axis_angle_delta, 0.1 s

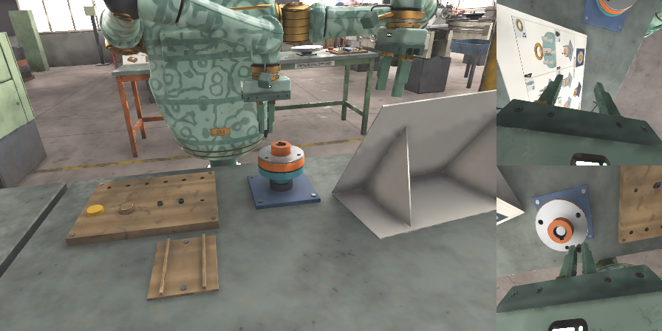R 301 113 145, -1 -2 -100, 5 -100 2, 11. L 387 375 243, 0 -9 -100, -100 -2 0, 59. Base. Camera 1065 1 408, -90 8 -43, 11 99 -5

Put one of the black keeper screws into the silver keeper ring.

right position: -1.2 2.6 -0.6; rotation: 0.01 0.02 1.00 18.9; gripper: 0.0
left position: 0.0 0.0 0.0
